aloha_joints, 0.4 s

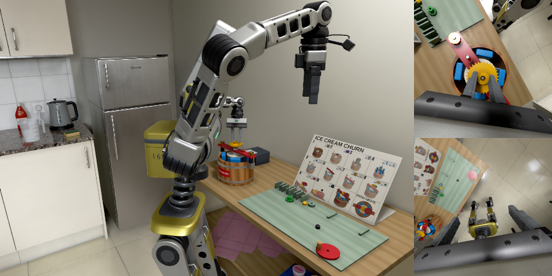R joints 158 11 -130 66 -25 106 -141, 392 -100 575, 0 0 -100, 0 -100 0, 110. L joints 78 126 -88 97 -65 93 -121, 134 556 221, 0 -37 -93, -100 1 0, 25. Torso joints 467. Base. Camera 256 -942 712, -18 94 -30, 98 18 -2
[1.365, 2.194, -1.532, 1.684, -1.136, 1.625, -2.106, 0.22, 2.750, 0.196, -2.271, 1.151, -0.438, 1.844, -2.460, 1.00, 0.467, 0.000, 0.000, 0.000]

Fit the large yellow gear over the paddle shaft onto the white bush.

[1.369, 2.185, -1.587, 1.679, -1.145, 1.575, -2.123, 0.00, 2.750, 0.196, -2.271, 1.151, -0.438, 1.844, -2.460, 1.00, 0.467, 0.000, 0.000, 0.000]
